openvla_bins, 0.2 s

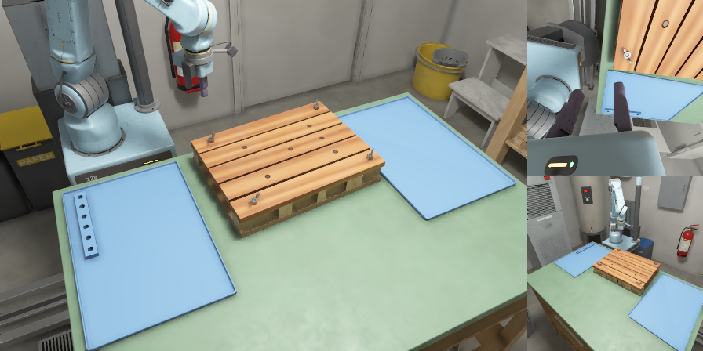R -155 -215 1090, 0 72 69, 75 46 -48, 47. Base. Camera 821, 0 -72 -69

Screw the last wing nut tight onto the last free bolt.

123 118 133 128 107 110 186 128 128 128
